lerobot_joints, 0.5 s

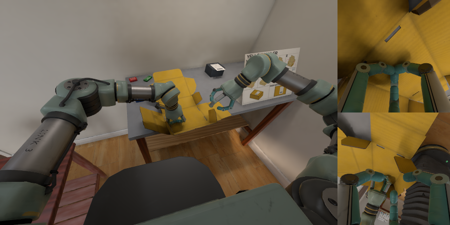R joints 76 73 -67 106 -101 93 9, 458 -331 113, 15 45 -88, -99 10 -11, 44, tips 0 -30 133, 26 15 132, -26 15 133. L joints 92 -3 -104 84 -114 74 61, 482 -151 3, 11 -22 -97, 99 -10 14, 0, tips 0 9 132, 6 -3 130, -7 -2 132. Torso joints 269. Base. Camera 102 -19 504, 67 -15 -73, -22 -97 0
{"right_j1.pos": 75.9, "right_j2.pos": 73.0, "right_j3.pos": -66.7, "right_j4.pos": 106.4, "right_j5.pos": -101.3, "right_j6.pos": 93.5, "right_j7.pos": 8.5, "right_grip.pos": 31, "right_thumb_x.pos": 0.0, "right_thumb_y.pos": -30.5, "right_thumb_z.pos": 132.7, "right_index_x.pos": 26.1, "right_index_y.pos": 15.1, "right_index_z.pos": 132.5, "right_middle_x.pos": -25.9, "right_middle_y.pos": 15.3, "right_middle_z.pos": 132.9, "left_j1.pos": 91.6, "left_j2.pos": -2.7, "left_j3.pos": -103.7, "left_j4.pos": 83.9, "left_j5.pos": -114.1, "left_j6.pos": 74.4, "left_j7.pos": 60.8, "left_grip.pos": 0, "left_thumb_x.pos": 0.0, "left_thumb_y.pos": 9.4, "left_thumb_z.pos": 132.4, "left_index_x.pos": 6.1, "left_index_y.pos": -2.7, "left_index_z.pos": 130.1, "left_middle_x.pos": -6.7, "left_middle_y.pos": -2.0, "left_middle_z.pos": 132.2, "t1.pos": 268.9, "forward.pos": 0.0, "left.pos": 0.0, "turn_left.pos": 0.0}

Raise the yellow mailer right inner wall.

{"right_j1.pos": 65.7, "right_j2.pos": 86.8, "right_j3.pos": -67.7, "right_j4.pos": 106.7, "right_j5.pos": -94.6, "right_j6.pos": 72.0, "right_j7.pos": 2.7, "right_grip.pos": 31, "right_thumb_x.pos": 0.0, "right_thumb_y.pos": -30.5, "right_thumb_z.pos": 132.7, "right_index_x.pos": 25.6, "right_index_y.pos": 15.5, "right_index_z.pos": 132.8, "right_middle_x.pos": -26.6, "right_middle_y.pos": 15.9, "right_middle_z.pos": 132.9, "left_j1.pos": 90.6, "left_j2.pos": -2.3, "left_j3.pos": -103.9, "left_j4.pos": 84.0, "left_j5.pos": -114.9, "left_j6.pos": 73.2, "left_j7.pos": 61.3, "left_grip.pos": 0, "left_thumb_x.pos": 0.0, "left_thumb_y.pos": 7.8, "left_thumb_z.pos": 130.6, "left_index_x.pos": 6.7, "left_index_y.pos": -2.5, "left_index_z.pos": 130.5, "left_middle_x.pos": -3.9, "left_middle_y.pos": -1.9, "left_middle_z.pos": 131.1, "t1.pos": 268.6, "forward.pos": -0.1, "left.pos": 0.0, "turn_left.pos": 0.0}
